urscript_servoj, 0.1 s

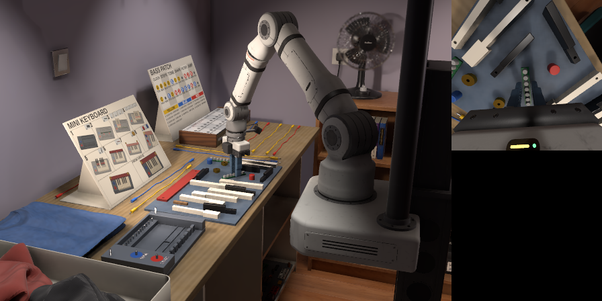R joints 41 49 100 0 31 -91, 478 -361 26, 0 0 -100, -77 64 0, 20. Torso joints 518. Base. Camera -66 1389 718, 30 -90 -32, -95 -32 0
servoj([0.7130, 0.8494, 1.7401, -0.0009, 0.5480, -1.5869])
rq_move(208)
set_torso([0.518])
set_base([0.000, 0.000, 0.0000])

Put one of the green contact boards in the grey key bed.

servoj([0.7129, 0.8505, 1.7386, -0.0010, 0.5490, -1.5866])
rq_move(238)
